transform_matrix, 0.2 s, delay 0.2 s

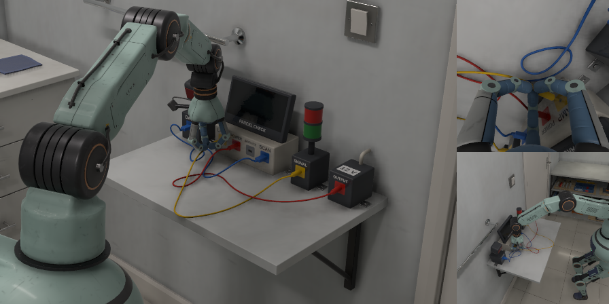R 637 115 818, 4 -2 -100, 96 -28 5, 4, tips 0 -10 133, 9 5 133, -8 5 133. Base. Camera -916 -806 1666, 79 44 -43, 49 -87 1
matrix: 0.278 0.959 0.045 0.637 0.961 -0.278 -0.017 0.115 -0.004 0.048 -0.999 0.818; gripper: 0.004; thumb: 0.000 -0.010 0.133; index: 0.009 0.005 0.133; middle: -0.008 0.005 0.133
base: 0.000 0.000 0.000

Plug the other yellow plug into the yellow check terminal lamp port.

matrix: 0.270 0.962 0.045 0.642 0.963 -0.269 -0.017 0.114 -0.004 0.048 -0.999 0.818; gripper: 0.000; index: 0.002 0.004 0.129; middle: -0.003 0.004 0.129
